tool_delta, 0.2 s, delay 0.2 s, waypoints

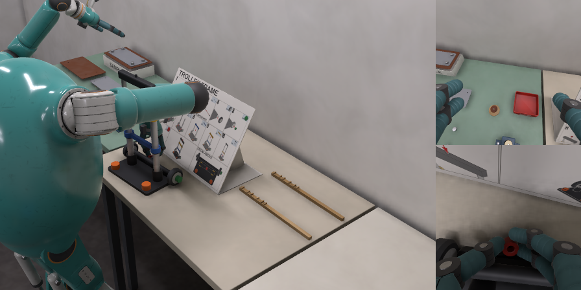R -239 1037 1649, -5 100 -3, 81 2 -58, 7, tips 0 -12 144, 12 9 144, -12 16 147. L -392 680 1933, 56 63 54, 70 0 -71, 105, tips 0 62 146, 12 -60 146, -12 -60 146. Base. Camera 1823, 0 52 86, 100 1 0

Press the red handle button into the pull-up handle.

R501499461499501499501t500499500i500505501m500495499 L499500500500500500501t500501500i500501500m500501500 B500500500
